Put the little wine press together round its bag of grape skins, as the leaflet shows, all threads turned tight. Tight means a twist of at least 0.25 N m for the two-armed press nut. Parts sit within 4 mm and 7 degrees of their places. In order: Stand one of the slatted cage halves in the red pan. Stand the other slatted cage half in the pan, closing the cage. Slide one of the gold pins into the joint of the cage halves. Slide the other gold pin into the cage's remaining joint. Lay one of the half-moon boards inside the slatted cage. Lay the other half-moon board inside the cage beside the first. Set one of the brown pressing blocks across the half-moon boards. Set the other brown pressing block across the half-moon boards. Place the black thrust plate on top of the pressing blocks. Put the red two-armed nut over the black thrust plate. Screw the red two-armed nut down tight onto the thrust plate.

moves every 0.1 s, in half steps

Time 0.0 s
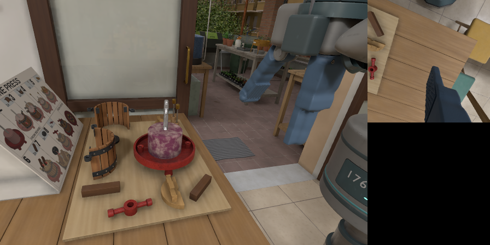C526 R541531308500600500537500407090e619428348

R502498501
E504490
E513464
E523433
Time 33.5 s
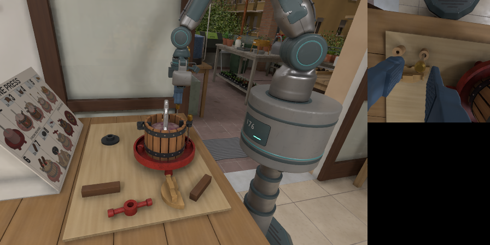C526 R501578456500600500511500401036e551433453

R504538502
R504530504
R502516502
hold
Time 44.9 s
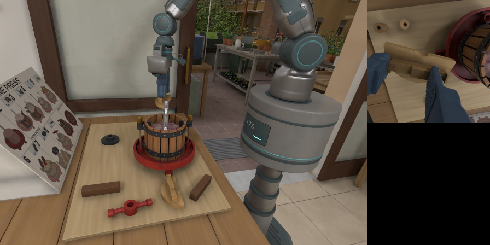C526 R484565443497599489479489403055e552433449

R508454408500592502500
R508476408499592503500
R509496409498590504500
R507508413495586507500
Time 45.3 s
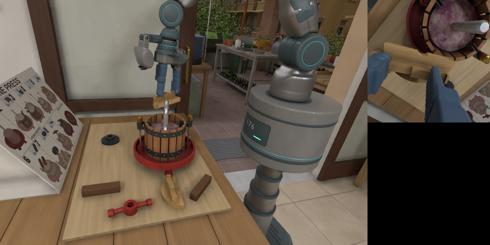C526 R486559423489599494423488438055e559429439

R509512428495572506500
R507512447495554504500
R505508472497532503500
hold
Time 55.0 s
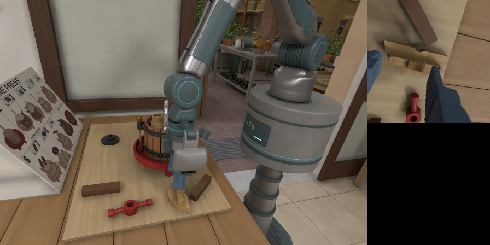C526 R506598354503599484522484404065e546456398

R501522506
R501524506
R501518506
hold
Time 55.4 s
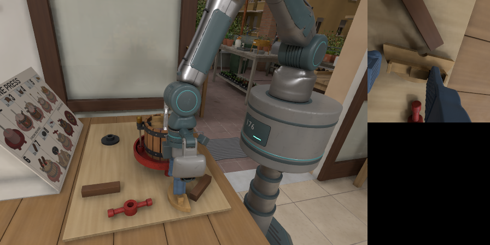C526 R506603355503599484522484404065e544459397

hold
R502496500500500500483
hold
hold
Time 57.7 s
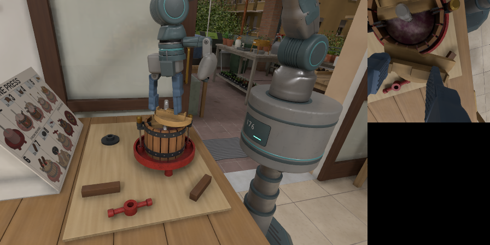C526 R500557385512599497598488483055e558433421

R488530571501424494500
R492526550500446496500
R497514526500472498500
hold
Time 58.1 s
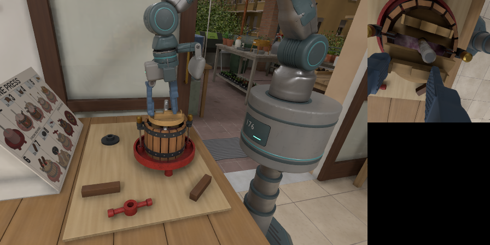C526 R498562396516599503596484525055e553436423

hold
hold
R502498500500500500500
hold
R502498500
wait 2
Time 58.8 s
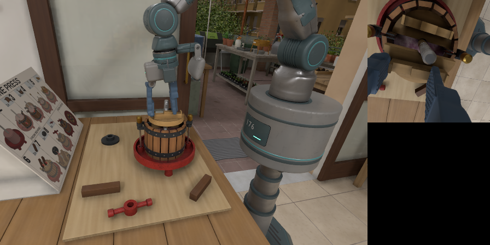C526 R498562396516599504596484525055e553436423

R504504501500500502500
R501512502
R501516502500500502500
R501518502
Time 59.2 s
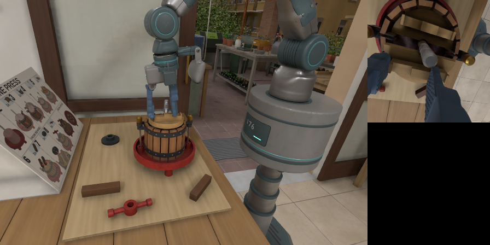C526 R498565396515599503596485525055e552437423

R503520503
R504526501
R504534499
R502526499
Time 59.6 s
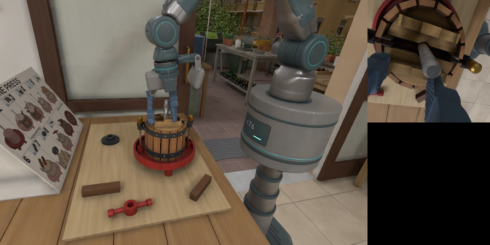C526 R498570397515599504596485525055e549439422

R504512501
R504504501
hold
hold
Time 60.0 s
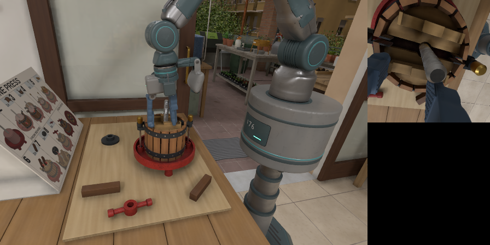C526 R498572396514599504596485525055e549440421

R503498503
R503492503
R503484503
R502476500
R502470500
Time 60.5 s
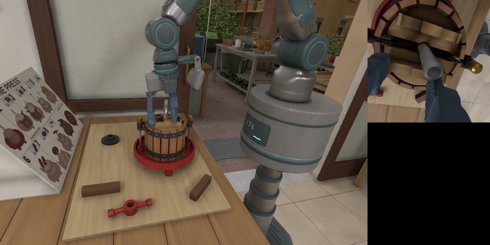C526 R498570396515599503596485525055e550439422

R502470500
R501472502
R502476500
R502478500
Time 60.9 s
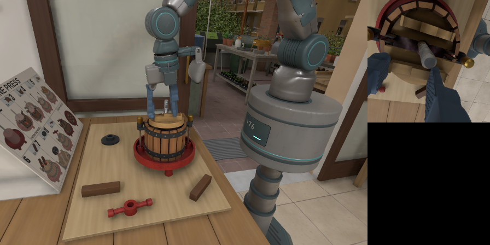C526 R498564397514599503596485525055e553436423

R502482500
R502488500
hold
hold
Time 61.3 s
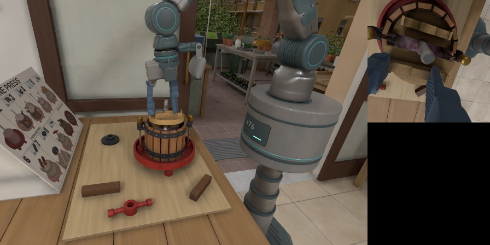C526 R498562396515599503596485525055e554435423

R502500500514500503500
R500502498523500508500
R501500494517500506500
hold
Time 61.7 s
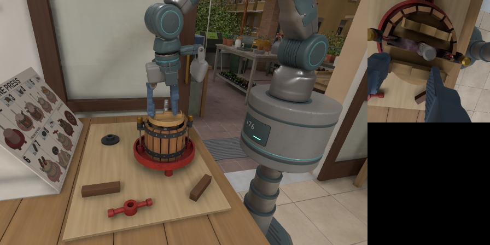C526 R498563396511598514596486523055e554436420

hold
hold
R500504506
R500512508
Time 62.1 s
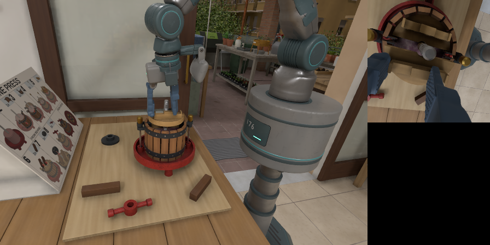C526 R498563396511598514596486523055e554437420

R500518506
R501518504
R501520502501500502500
R501526502
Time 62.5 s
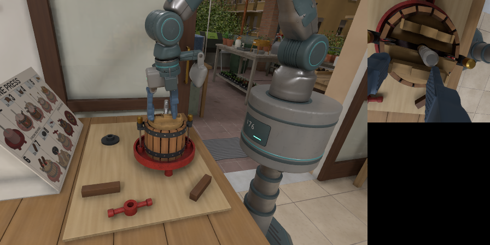C526 R498566396510598514596487523055e552438419

R501532504
R500536508
R498534514
R497530520
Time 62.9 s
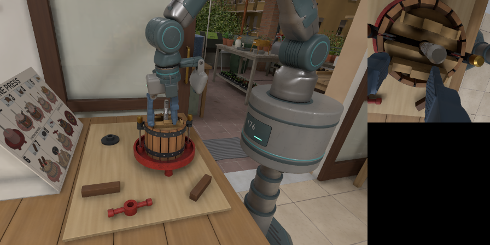C526 R497571396511598515596486523055e550441418

hold
hold
hold
hold
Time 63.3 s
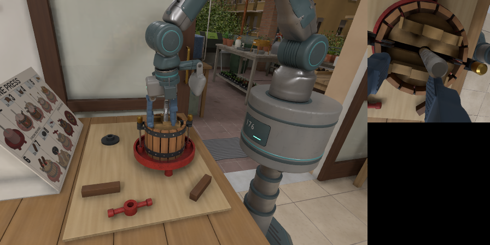C526 R497572397510598515597487523055e550441418

R506500501499500498510
R506500501499500498506
hold
hold
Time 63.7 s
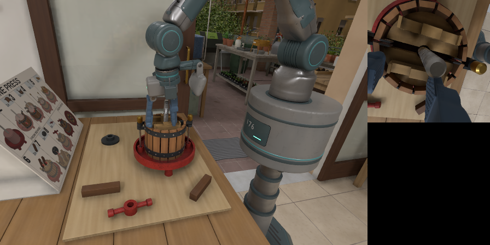C526 R497573397510598514596487523065e550441418

hold
hold
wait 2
R504480501
R506460501500502500479
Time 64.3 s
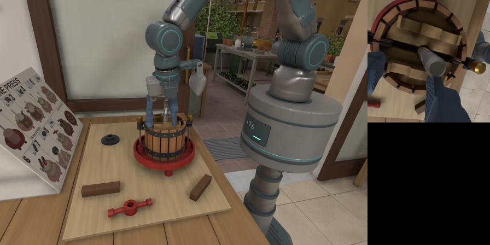C526 R498571397511598514596486523061e550440418

R514446495500506502500
R524444485500514502500
R544460467497528503500
R562484451493542505500
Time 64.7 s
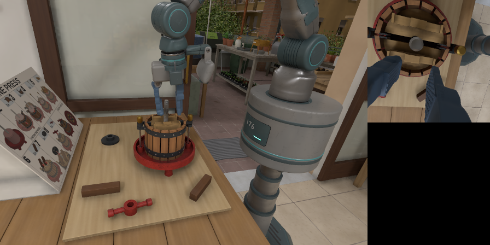C526 R503561393510599512599488512040e558434420

R578510441491552505500
R582530435490556504500
R580554438490554503500
R571572445490550502500
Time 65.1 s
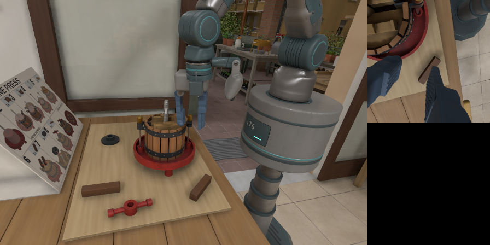C526 R520568380509600502596491473040e564432415

R558588457492540500500
R545600468493530498500
R530606479495520498500
R519602488496512500500
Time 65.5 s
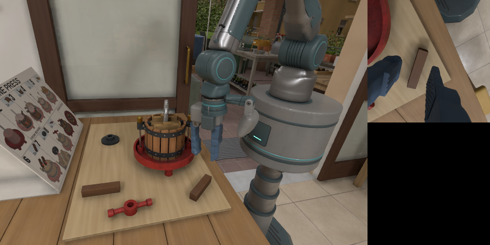C526 R529589372510599495587489451040e558441404

R511582496496506500500
R507556500
R501526502
hold
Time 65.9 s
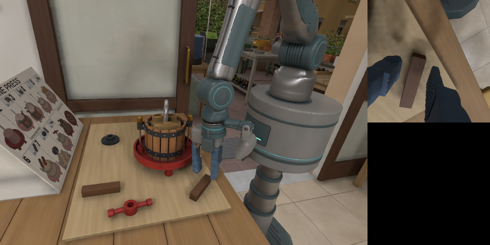C526 R531602371510599494585489449040e552450398

hold
hold
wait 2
R499514503500502500500
R499528505
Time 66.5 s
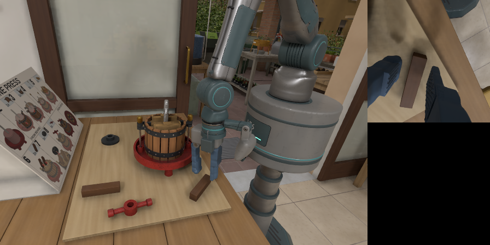C526 R531603371509599493585489448040e551451398

R497530507
R499524506
R499514503500500500500
hold
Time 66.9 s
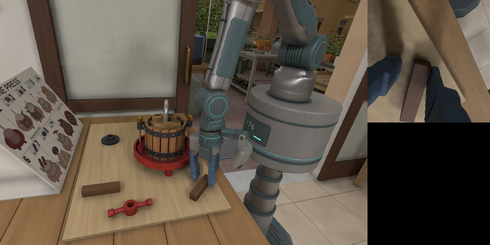C526 R530609372510599494585489448040e548455396

hold
R501496502500500500475
hold
hold
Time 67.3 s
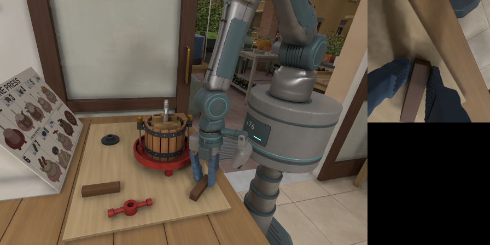C526 R530609372510599494585489448022e548455396

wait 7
R499496503
hold
hold
hold
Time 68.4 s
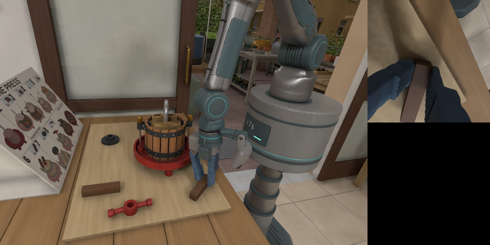C526 R530609372510599494585489448022e548455396

R502470503
R502440503501502502500
R502422511501506502500
R502416515502512499500
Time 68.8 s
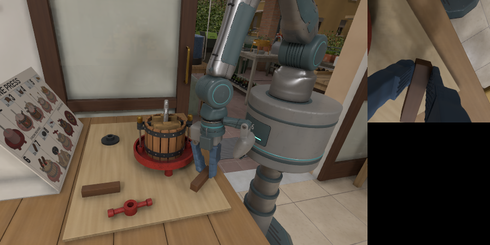C526 R530599372509599494584490446022e553447401

R500412526502522499500
R502410538503534501500
R501408554504550502500
R502410568507566502500
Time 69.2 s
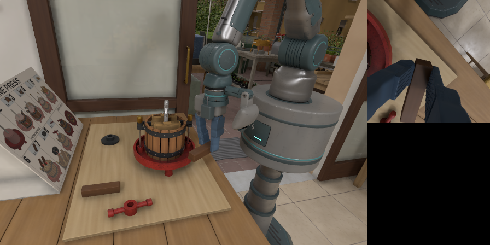C526 R530579380506600493567491426022e563433413

R497418581507584504500
R491426584507596505500
R478438571505602504500
R462450554503602505500
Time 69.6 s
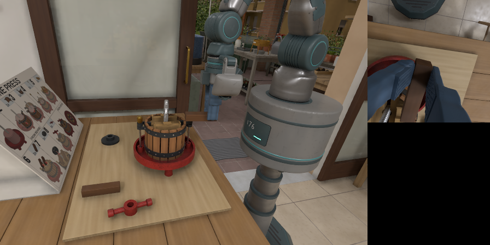C526 R527563396500600494505494400022e575422428

R446462533500602504500
R434472518499602506500
R420480502498604507500
R413488490495602507500
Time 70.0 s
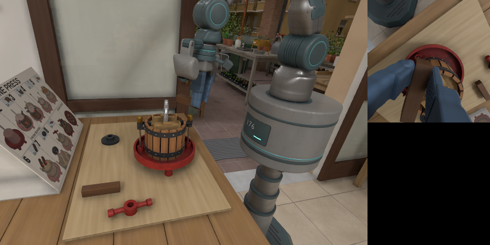C526 R513557401493600496434493425022e574422431

R418504482493590507500
R431520482492576507500
R452534488494550506500
R477540493499526504500
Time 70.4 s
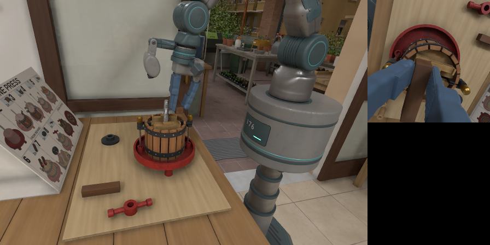C526 R498561397488599497405487471022e565428427

R494528498499510502500
hold
hold
hold
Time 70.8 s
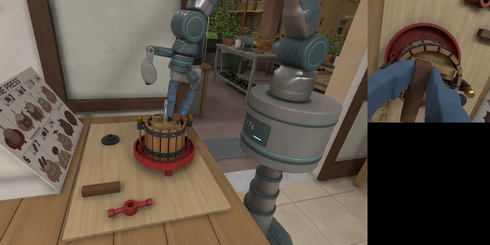C526 R497565397487599497404487476022e562429426

R502504499
R503512497500502500500
R502512499
R504510501
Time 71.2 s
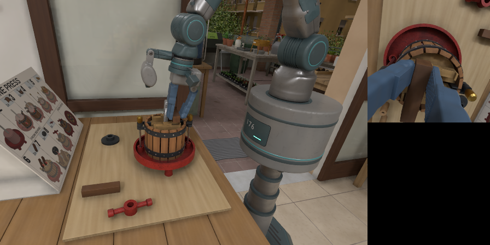C526 R497567396487599497404487477022e561430425

R503510503
R502510500
R502508500
R502506500
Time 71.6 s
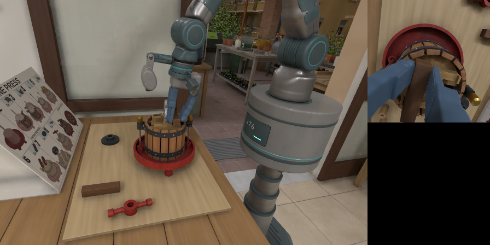C526 R497570396487599497404487476022e559432424

hold
hold
hold
R501498502498500500510
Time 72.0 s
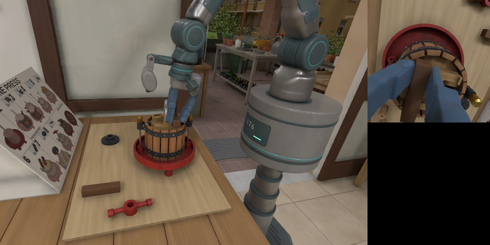C526 R497570396487599497404487476022e559432424

R502498500498500500506
hold
hold
hold
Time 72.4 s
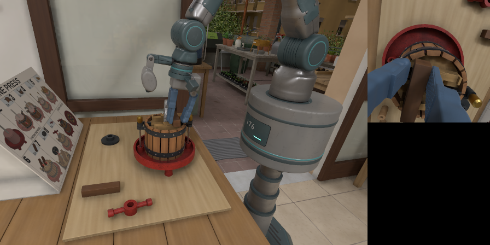C526 R497570396487599496404487477028e559432424

hold
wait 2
R500476502
R496456499500498502512
R493448486502488500500
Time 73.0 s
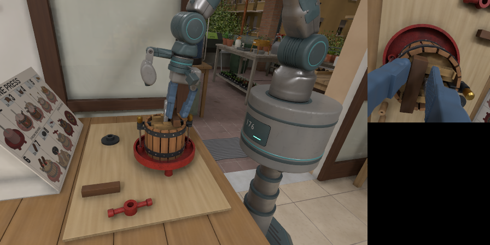C526 R497565396487599496404486475028e561430425

R492454467502474499500
R480478438503450497500
R472506416503428497500
R459534405504416497500
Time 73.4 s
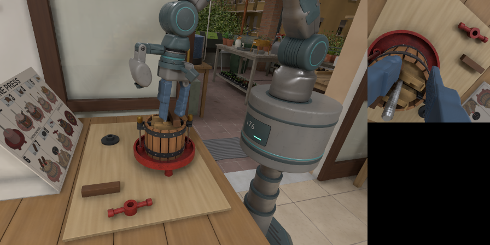C526 R491562381491599494423489437040e559432421

R451550409502412497500
R443564421500414497500
R436574435497418500500
R431584450496424500500
